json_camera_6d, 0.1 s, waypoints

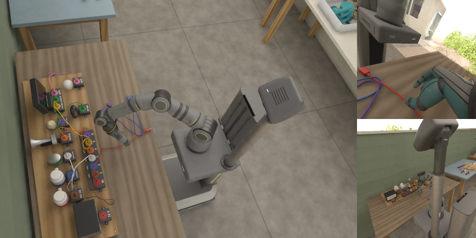R -282 117 1605, 10 27 96, 62 74 -27, 16, tips 13 19 104, 13 59 105, 6 37 63. Base. Camera 1556, 17 -46 -87
{"arm": {"position": [-0.282, 0.117, 1.605], "rotation": [0.782, -0.617, 0.090, 0.615, 0.740, -0.271], "gripper": 0.016, "thumb": [0.013, 0.019, 0.104], "index": [0.013, 0.059, 0.105], "middle": [0.006, 0.037, 0.063]}, "base": [0.000, 0.000, 0.000]}

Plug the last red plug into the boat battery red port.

{"arm": {"position": [-0.277, 0.115, 1.611], "rotation": [0.790, -0.606, 0.094, 0.605, 0.745, -0.279], "gripper": 0.016, "thumb": [0.013, 0.019, 0.104], "index": [0.013, 0.059, 0.105], "middle": [0.006, 0.037, 0.063]}, "base": [0.000, 0.000, 0.000]}
